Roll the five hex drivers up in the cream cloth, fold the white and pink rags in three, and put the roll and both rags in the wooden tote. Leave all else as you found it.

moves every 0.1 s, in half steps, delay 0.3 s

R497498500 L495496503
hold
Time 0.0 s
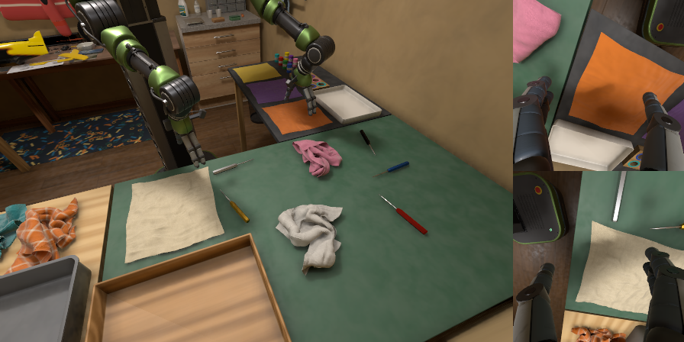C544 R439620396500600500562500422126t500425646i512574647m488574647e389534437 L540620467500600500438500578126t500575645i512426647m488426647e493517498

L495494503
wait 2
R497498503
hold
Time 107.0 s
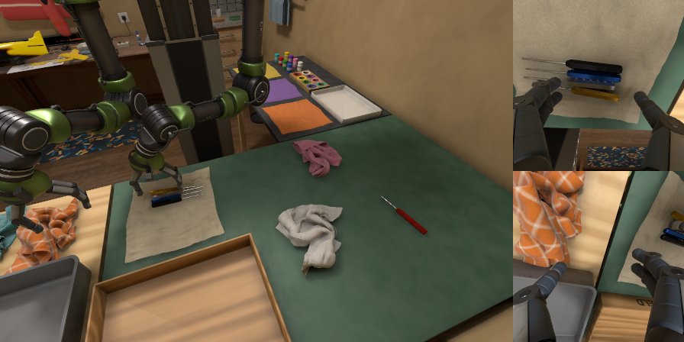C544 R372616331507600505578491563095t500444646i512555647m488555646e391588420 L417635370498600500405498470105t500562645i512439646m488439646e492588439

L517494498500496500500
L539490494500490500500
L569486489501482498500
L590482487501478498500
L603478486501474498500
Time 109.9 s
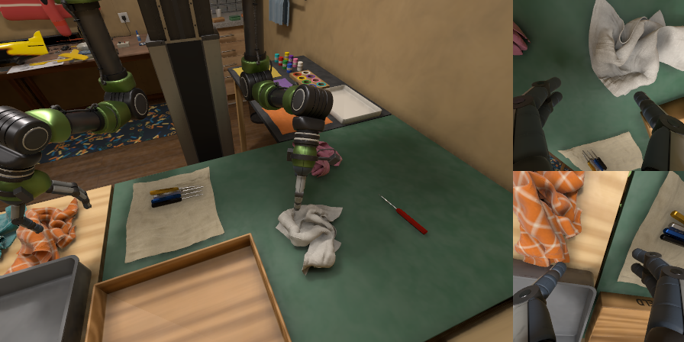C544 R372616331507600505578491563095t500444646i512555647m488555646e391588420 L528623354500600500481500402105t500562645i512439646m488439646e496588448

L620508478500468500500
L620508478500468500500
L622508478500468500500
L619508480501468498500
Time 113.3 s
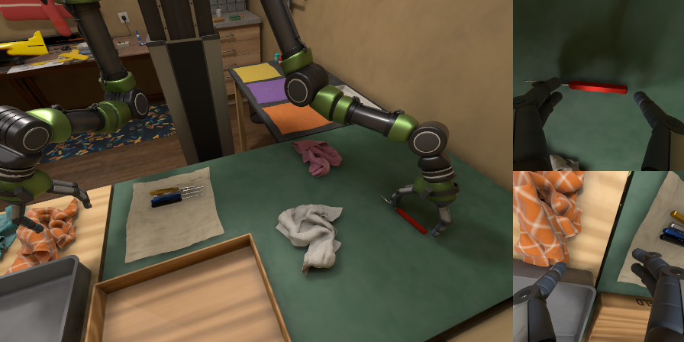C544 R373616331507600505578492563095t500444646i512555647m488555646e391588420 L607641341500600500548500412105t500562645i512439646m488439647e534575414

hold
L498496501
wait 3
L498500501
L498502501
L498506501
L499510502
L499512502
L499512502502500501500
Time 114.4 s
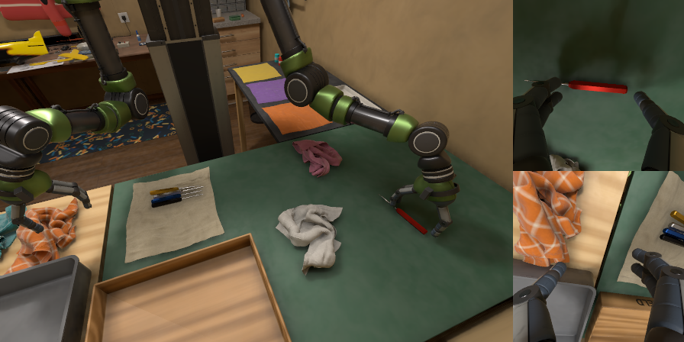C544 R373616331507600505578492563095t500444646i512555647m488555646e391588420 L607641341500600500548500412105t500562645i512439646m488439647e534575414

L498512501
L498512501
L498510501
L499508502
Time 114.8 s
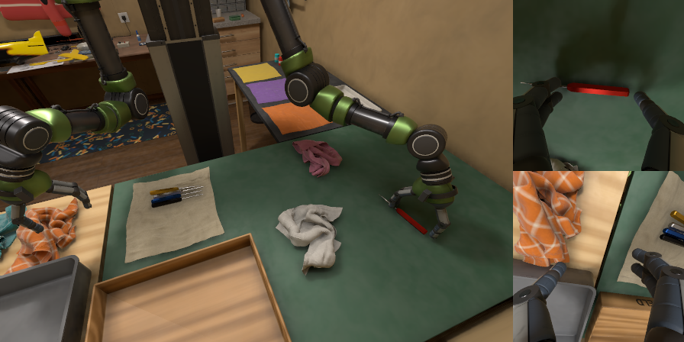C544 R373616331507600505578492563095t500444646i512555647m488555646e391588420 L607643341500600501548500412105t500562645i512439646m488439647e534575413

hold
hold
hold
hold
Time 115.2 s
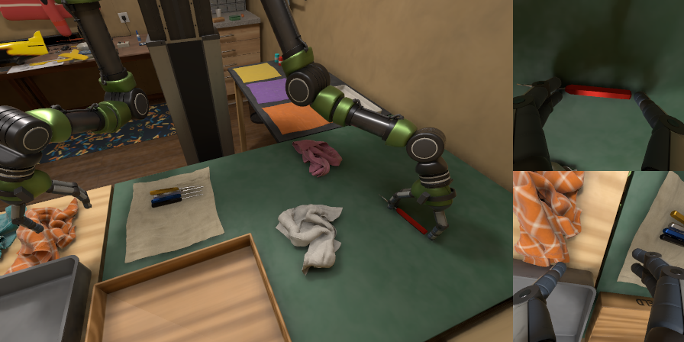C544 R373616331507600505578492563095t500444646i512555647m488555646e391588420 L607645341500600501548501412105t500562645i512439646m488439647e534574413

Lt500495500i500506500m500505500
hold
Lt500495500i500506500m500505500
Lt500495500i500506500m500505500
Lt500495500i500506500m500505500
Lt500495500i500506500m500505500
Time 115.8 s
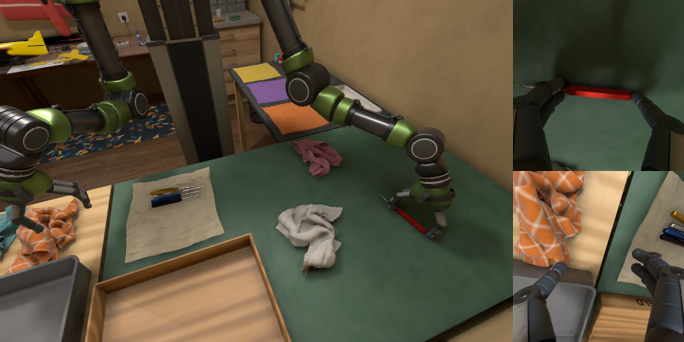C544 R373616331507600505578492563095t500444646i512555647m488555646e391588420 L607645341500600501548501412097t500558645i512444646m488443646e535574413

Lt500494500i500506500m500506500
Lt500500501i500506500m500501500
Li500506500
Li500506500
Lt500501500
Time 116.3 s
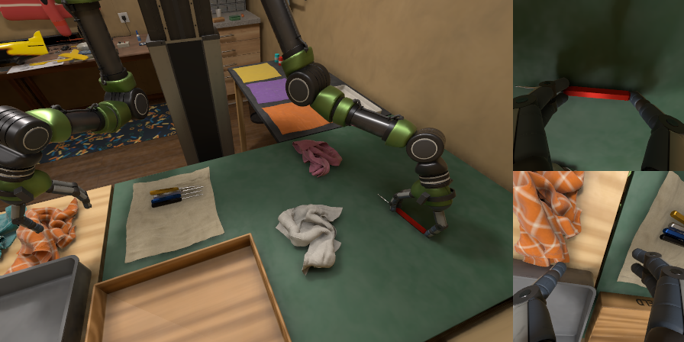C544 R373616331507600505578492563095t500444646i512555647m488555646e391588420 L607645341500600501548501412086t500553645i512451646m488448646e535574413

Li500506500
Lt500501499
Li500506500
hold
Li500505500
Li500505500
hold
Li500505500
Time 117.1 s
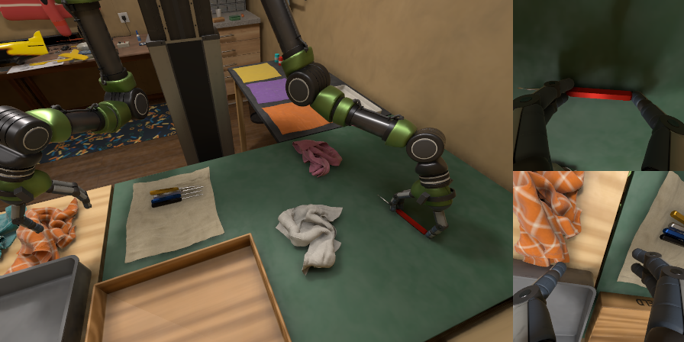C544 R373616331507600505578492563095t500444646i512555647m488555646e391588420 L607645341500600501548501412087t500557645i512458646m488448646e535574413

Li500505500
hold
Li500505500
Lt500494501i500503500m500504500
Lt500489501i500505500m500507501
Lt500486501i500508499m500510501
Lm500511500
Lt500488500i500507499m500514500
Lt500488500i500504500m500515500
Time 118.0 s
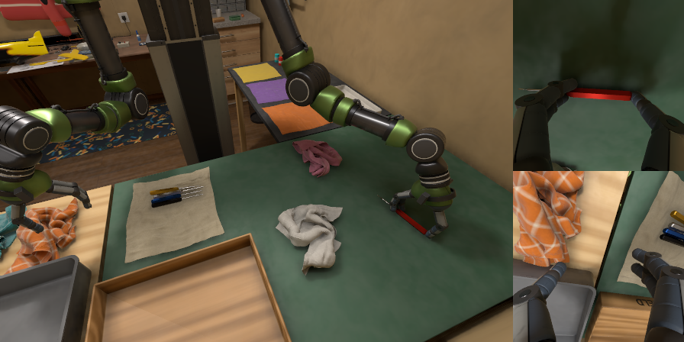C544 R373616331507600505578492563095t500444646i512555647m488555646e391588420 L607645341500600501548501412082t500554645i512462646m488448646e535574413

Lt500488500i500504500m500512500
hold
hold
L499500504
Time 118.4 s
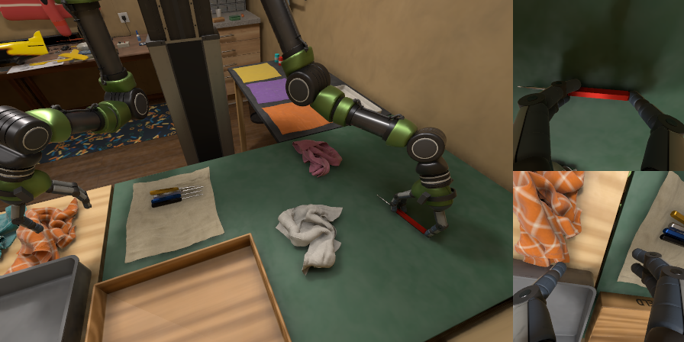C544 R373616331507600505578492563095t500444646i512555647m488555646e391588420 L607645341500600501548501412076t500551645i512467646m488451646e535574413

L499498504498500499500
L499494504
L498490501
L498484501t500487500i500507499m500512500
L499478502
L499470502
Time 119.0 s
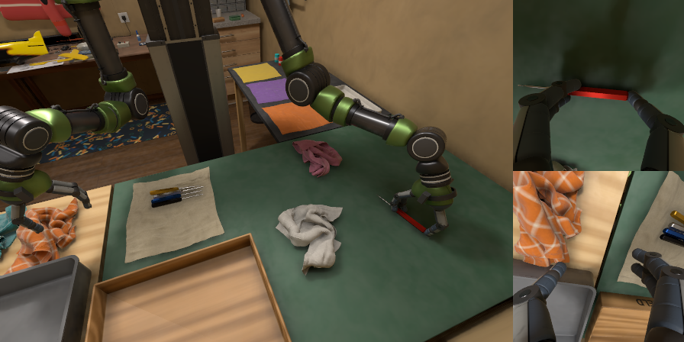C544 R373616331507600505578492563095t500444646i512555647m488555646e391588420 L607644341500600501548501412073t500549645i512467646m488452646e535574413

L498468501t500489499i500507499m500513500
L498468501t500489499i500507499m500513499
L498476501t500490498i500509499m500511499
L499484502t500498501i500500502m500502501
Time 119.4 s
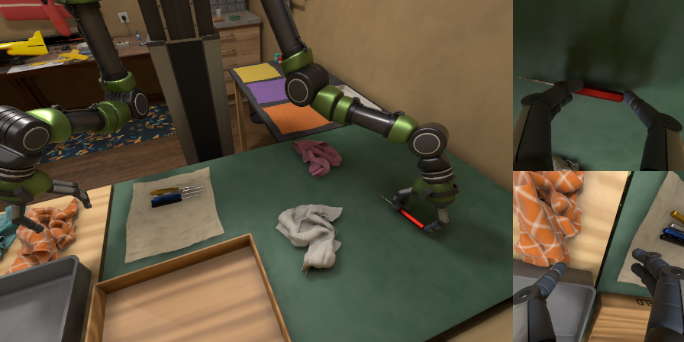C544 R373616331507600505578492563095t500444646i512555647m488555646e391588420 L607641341500600500548500412059t500541646i512472645m488458646e534575413

Lt500496501i500501502m500504501
Lt500497501i500502501m500504500
Lt500495500i500504500m500505500
Lt500495500i500505500m500505500
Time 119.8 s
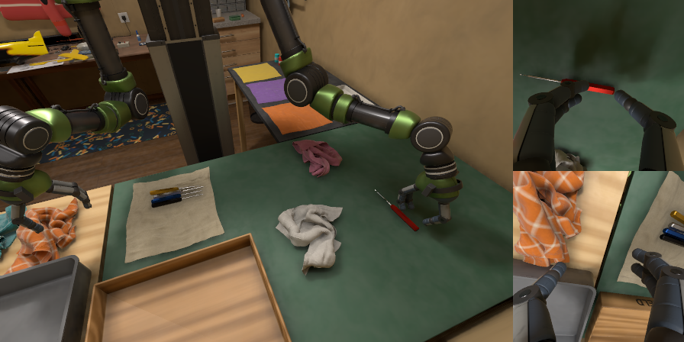C544 R373616331507600505578492563095t500444646i512555647m488555646e391588420 L607637341500600500548500412043t500533645i512477646m488468646e534575414

Lt500495500i500504500m500505500
Lt500495500i500504500m500505500
Lt500495500i500505500m500505500
Lt500495500m500505500
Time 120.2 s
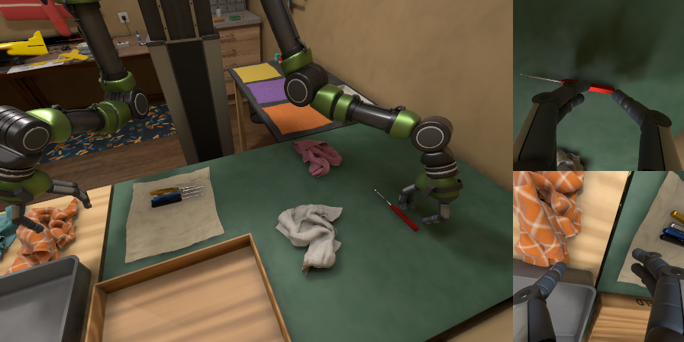C544 R373616331507600505578492563095t500444646i512555647m488555646e391588420 L607637341500600500548500412033t500527645i512481646m488473647e534575414

Lt500495500i500505500m500505500
Lt500495500i500505500m500505500
Lt500495500i500505500m500505500
Lt500495500i500505500m500505500
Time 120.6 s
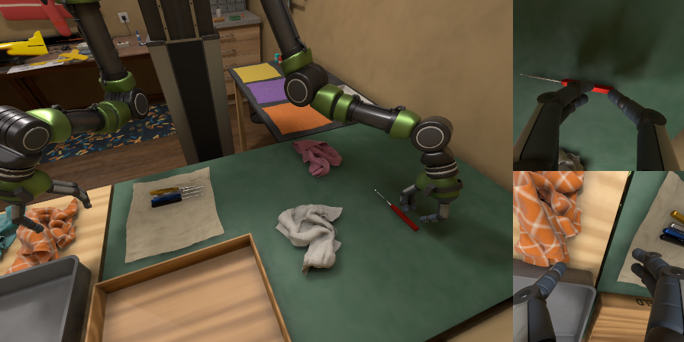C544 R373616331507600505578492563095t500444646i512555647m488555646e391588420 L607637341500600500548500412022t500521645i512486646m488479647e534575414

Lt500495500i500505500m500505500
Lt500495500i500505500m500505500
Lt500495500m500505500
Lt500495500m500505500
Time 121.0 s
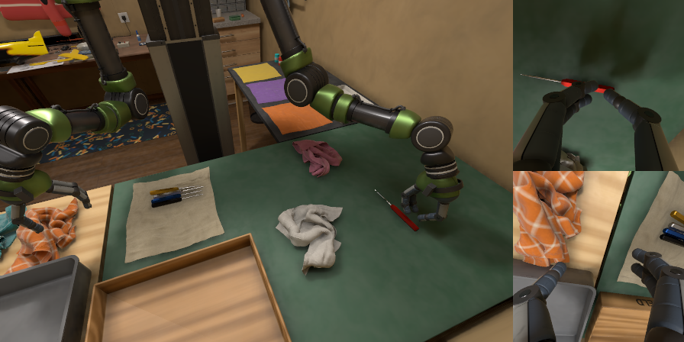C544 R373616331507600505578492563095t500444646i512555647m488555646e391588420 L607637341500600500548500412011t500515645i512491647m488484647e534575414

Lt500495500m500505500
Lt500509500i500487500m500493500
Lt500519500i500480500m500483500
Lt500525500i500478500m500475500
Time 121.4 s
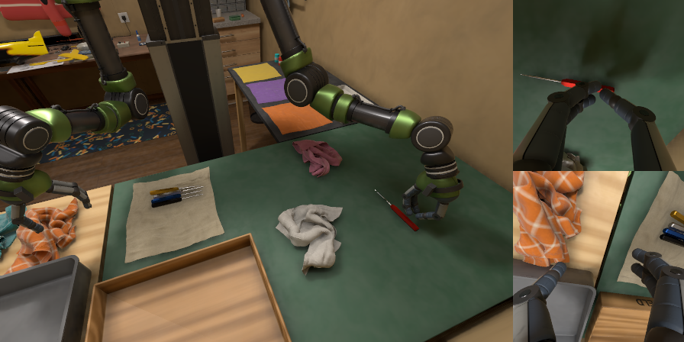C544 R373616331507600505578492563095t500444646i512555647m488555646e391588420 L607637341500600500548500412000t500510645i512495647m488490647e534575414

L498500501t500528500i500474501m500474500
Lt500528500i500469500m500471500
Lt500528500i500467500m500471500
Lt500520499i500476499
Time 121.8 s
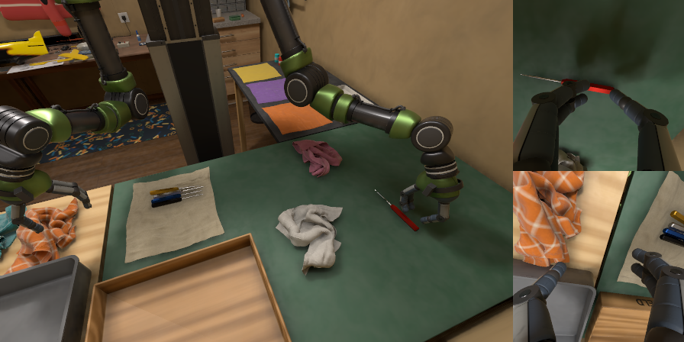C544 R373616331507600505578492563095t500444646i512555647m488555646e391588420 L607637341500600500548500412037t500529646i512476647m488473647e534575414

Lt500511499m500488499
hold
hold
hold
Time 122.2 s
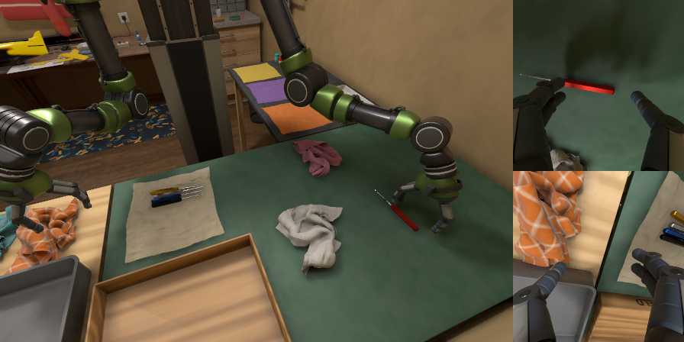C544 R373616331507600505578492563095t500444646i512555647m488555646e391588420 L607637341500600500548500412100t500559646i512442647m488442647e534575414

hold
L499500502
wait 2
L499500502
hold
L498502501
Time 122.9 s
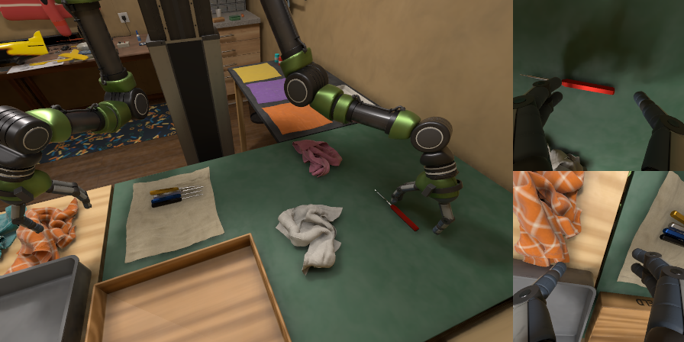C544 R373616331507600505578492563095t500444646i512555647m488555646e391588420 L607638341500600500548500412105t500561645i512440647m488440647e534575414

hold
L498502499
hold
L499502502
hold
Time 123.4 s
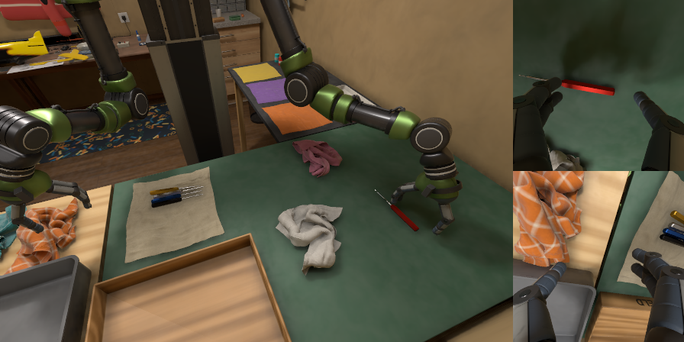C544 R373616331507600505578492563095t500444646i512555647m488555646e391588420 L607638341500600500548500412105t500561645i512440647m488440647e534575414

L499502502
hold
L498500501
L498500501
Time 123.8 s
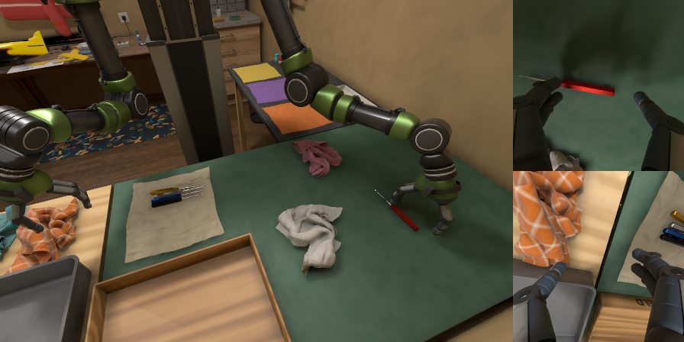C544 R373616331507600505578492563095t500444646i512555647m488555646e391588420 L607639341500600500548500412105t500561645i512440647m488440647e534575414

L498502501
hold
hold
hold
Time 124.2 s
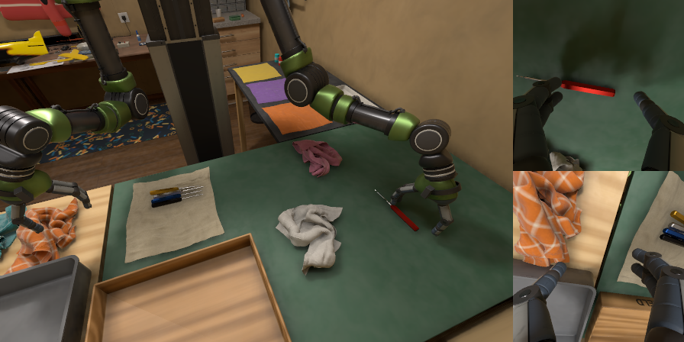C544 R373616331507600505578492563095t500444646i512555647m488555646e391588420 L607639341500600500548500412105t500561645i512440647m488440647e534575414

hold
L495500505498504499500
L492502508500506500500
L484506512500510500500
L481506516500514500500
L481510516500514500500
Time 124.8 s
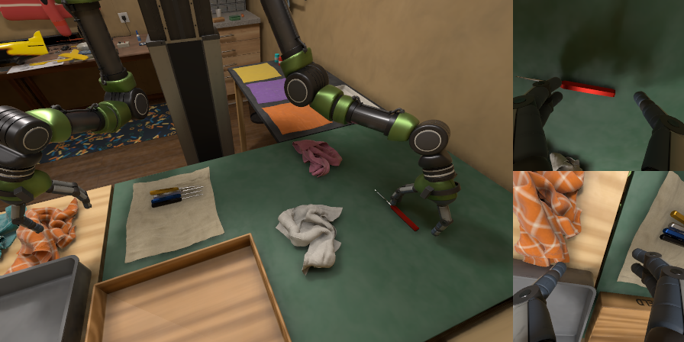C544 R373616331507600505578492563095t500444646i512555647m488555646e391588420 L606640341500600500547500412105t500561645i512440647m488440647e534575414

L484512514500512500500
L489516510
L495518505
L497516503
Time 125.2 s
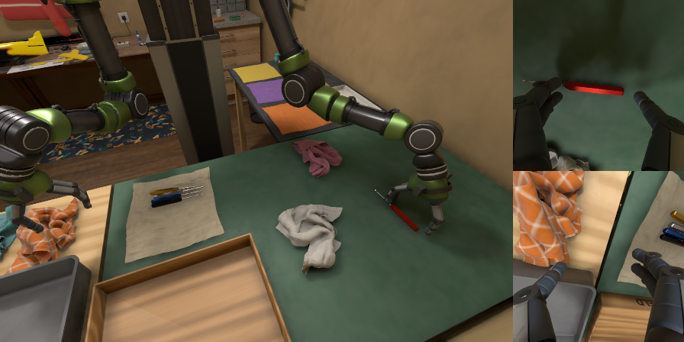C544 R373616331507600505578492563095t500444646i512555647m488555646e391588420 L604641343500600500541500409105t500561645i512440647m488440647e532577416

L498512501
L499506502
hold
hold
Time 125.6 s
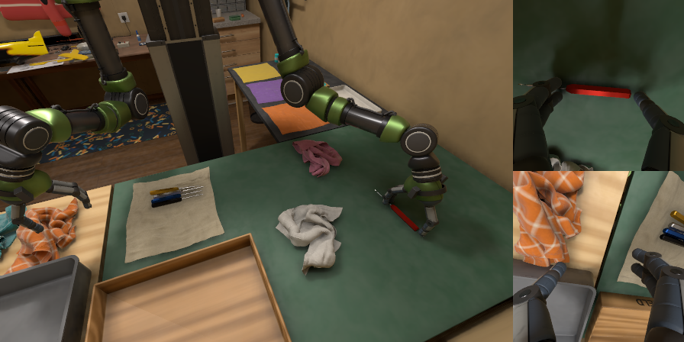C544 R373616331507600505578492563095t500444646i512555647m488555646e391588420 L603644344500600501539501408105t500561645i512440647m488440647e531577416

hold
Lt500495500i500504500m500504500
L498500499t500494500i500505500m500505500
Lm500505500
Lt500494500i500505500m500505500
Lt500494500i500505500m500505500
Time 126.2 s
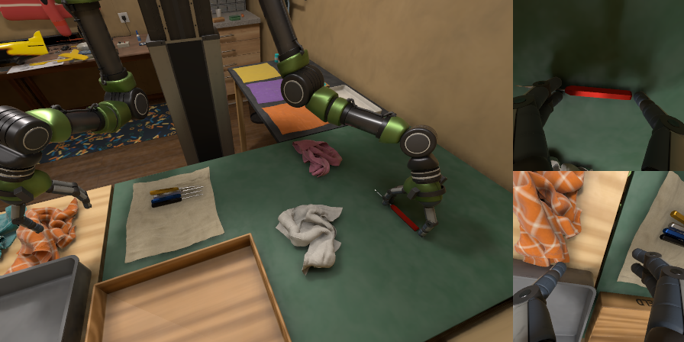C544 R373616331507600505578492563095t500444646i512555647m488555646e391588420 L603645344500600500539500408103t500560645i512440647m488440647e531577416

Lt500494500i500505500m500505500
Lt500494500i500506500m500506500
Lt500500501m500506500
Lt500501500i500506500m500506500
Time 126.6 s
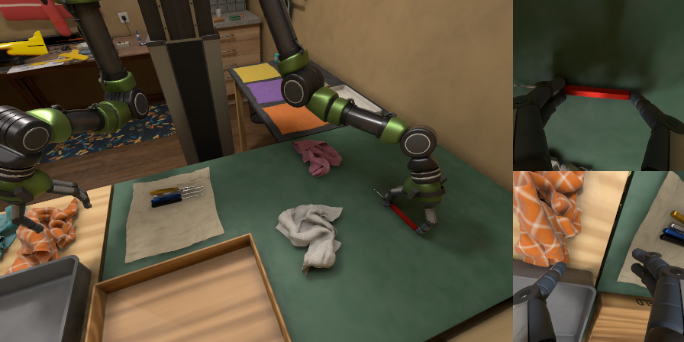C544 R373616331507600505578492563095t500444646i512555647m488555646e391588420 L603645344500600501539501408091t500553645i512445646m488445646e531577416

Li500506500m500506500
Li500506500m500506500
L499500502i500506500m500506500
Li500506501m500506501
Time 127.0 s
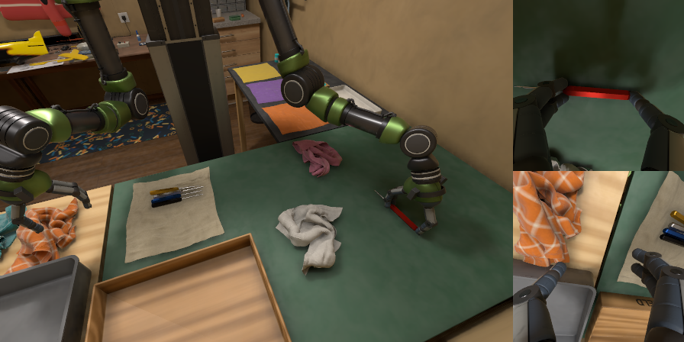C544 R373616331507600505578492563095t500444646i512555647m488555646e391588420 L603645344500600501539501408087t500553645i512449646m488449646e531577416

Li500506501m500506501
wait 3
Lt500498501
Lt500497501i500501500m500501500
Lt500493501i500504500m500504500
Lt500489500i500506500m500506500
Li500507500m500507500
hold
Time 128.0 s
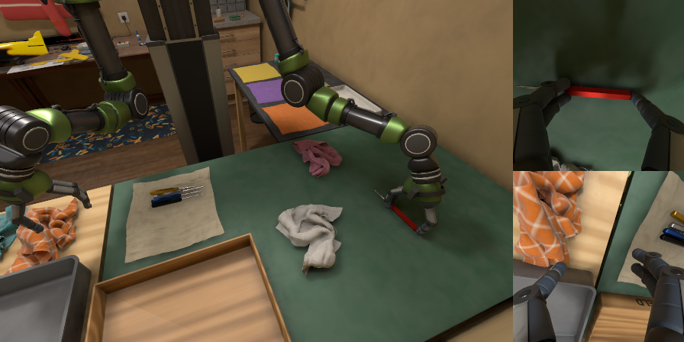C544 R373616331507600505578492563095t500444646i512555647m488555646e391588420 L603645344500600501539501408086t500554645i512451647m488452646e532577416

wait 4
L498498501
L498496501
L498492501
L499486504
L499482504
L499478502t500491500i500508500m500508500
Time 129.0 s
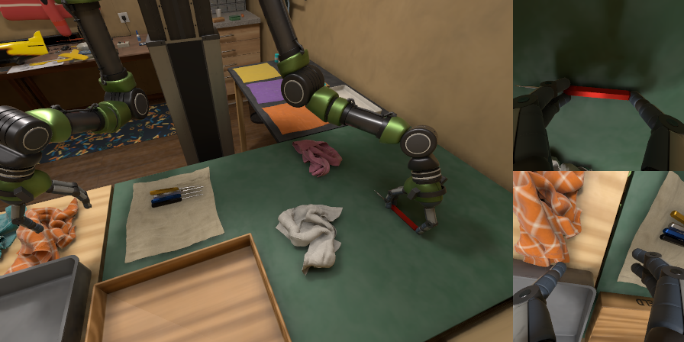C544 R373616331507600505578492563095t500444646i512555647m488555646e391588420 L603645344500600501539501408083t500552645i512452646m488452646e532577416

L499470502t500491500i500508500
L498468501m500508500
L498468501
L498474501
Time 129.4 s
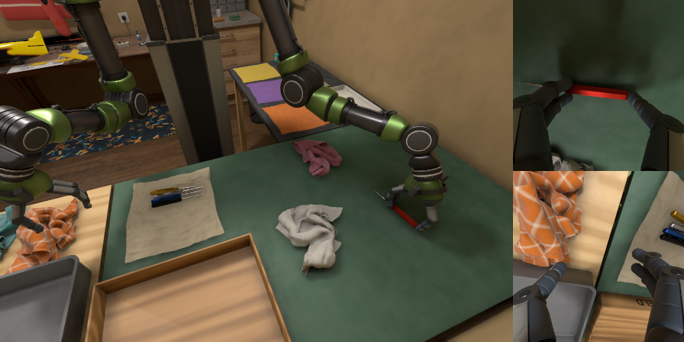C544 R373616331507600505578492563095t500444646i512555647m488555646e391588420 L603643344500600501539501408078t500549645i512454646m488455647e531577417

hold
hold
hold
hold
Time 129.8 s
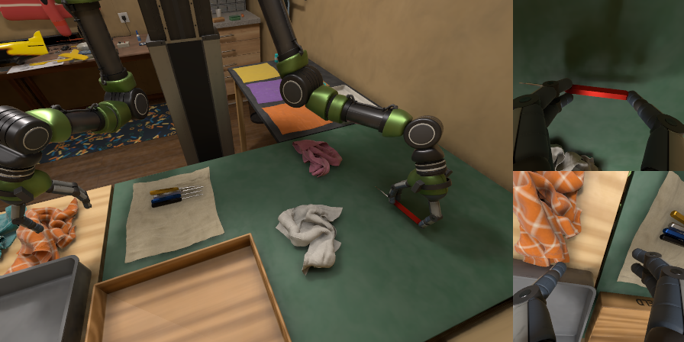C544 R373616331507600505578492563095t500444646i512555647m488555646e391588420 L603638344500600500539500408077t500549645i512455647m488455647e531577417

L491490502500502500500
L481482501500504500500
L466472503500508500500
L454464502500510500500
L448456503500512500500
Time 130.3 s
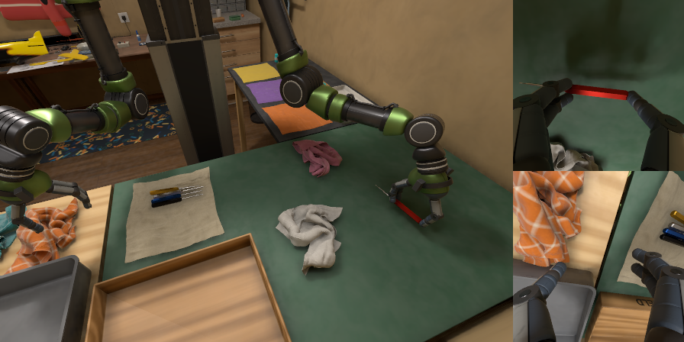C544 R373616331507600505578492563095t500444646i512555647m488555646e391588420 L603637344500600500539500408077t500549645i512455647m488455647e531577417

L443456504500512500500
L434460505500514500500
L423466511500518500500
L407474515499522502500
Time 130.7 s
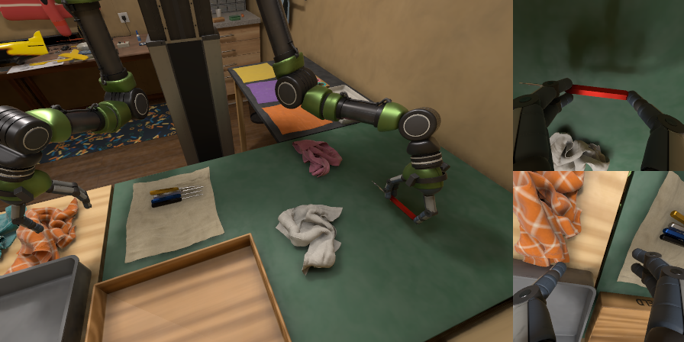C544 R373616331507600505578492563095t500444646i512555647m488555646e391588420 L596632344500600500534500406077t500549645i512455647m488455647e527580419

L394482517499526502500
L383486519499528502500
L381488520500528500500
L381488520500528500500
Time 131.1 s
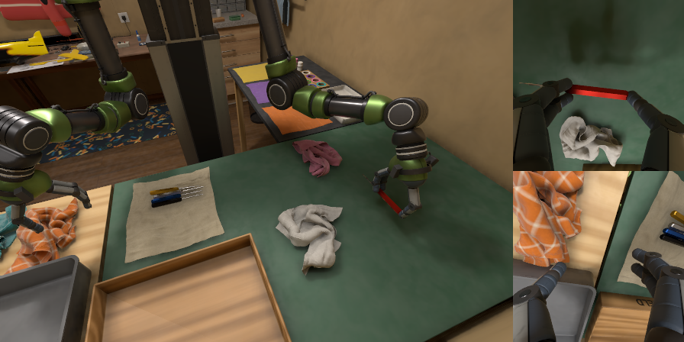C544 R373616331507600505578492563095t500444646i512555647m488555646e391588420 L585626345500600500525500403077t500549645i512455647m488455647e520583423

L381490520500528500500
L381490520499528502500
L381490520499528502500
L381488520499528502500
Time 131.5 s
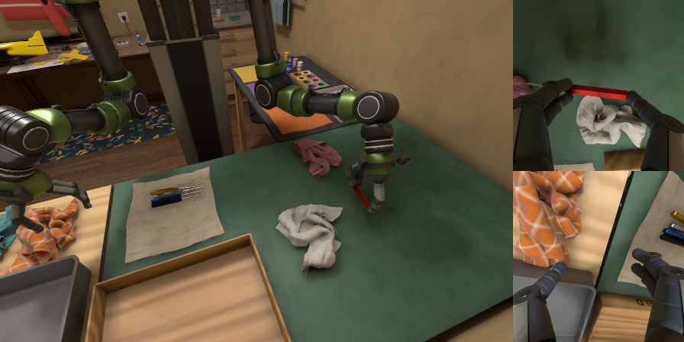C544 R373616331507600505578492563095t500444646i512555647m488555646e391588420 L566624348501600500509500400077t500549645i512455647m488455647e510586431

L381488520500530500500
L381492520500530500500
L381496520499532502500
L381500520501532502500
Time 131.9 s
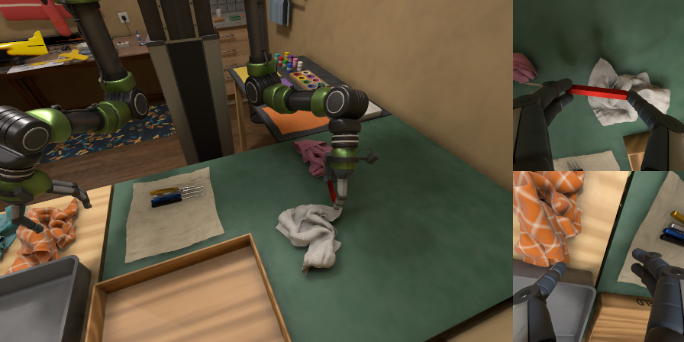C544 R373616331507600505578492563095t500444646i512555647m488555646e391588420 L546623351500600500493500400077t500549645i512455647m488455647e501588439

L381504518501534502500
L382506516499534502500
L380508516499534502500
L379508518499534502500
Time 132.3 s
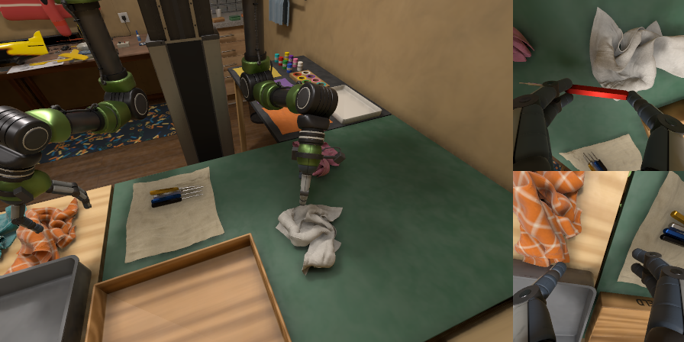C544 R372616331507600505578492563095t500444646i512555647m488555646e391588420 L526622354501600500476500403077t500549645i512455647m488455647e497588448

L379508518499534502500
L382508516499534502500
L382508516499536502500
L382508516499536502500
